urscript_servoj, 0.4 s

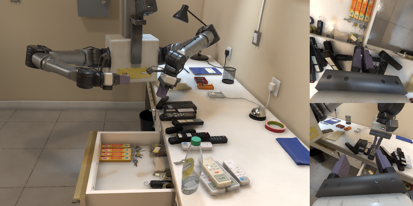R joints 112 55 -113 101 5 57 -109, 490 -161 370, -18 97 -16, 93 22 29, 70. L joints 123 17 -119 88 136 -61 136, 542 6 305, -4 -32 -95, -99 13 -1, 7. Torso joints 119. Camera 1651 -417 793, -86 31 -41, 31 95 5
servoj([1.9615, 0.9686, -1.9725, 1.7714, 0.0862, 1.0005, -1.9023]) # right
rq_move(65) # right
servoj([2.1387, 0.3029, -2.0780, 1.5303, 2.3748, -1.0670, 2.3661]) # left
rq_move(235) # left
set_torso([0.119])

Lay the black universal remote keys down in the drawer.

servoj([1.9620, 0.9686, -1.9726, 1.7710, 0.0856, 1.0015, -1.9022]) # right
servoj([2.1419, 0.2792, -2.1005, 1.5291, 2.3497, -1.0734, 2.3823]) # left
rq_move(146) # left
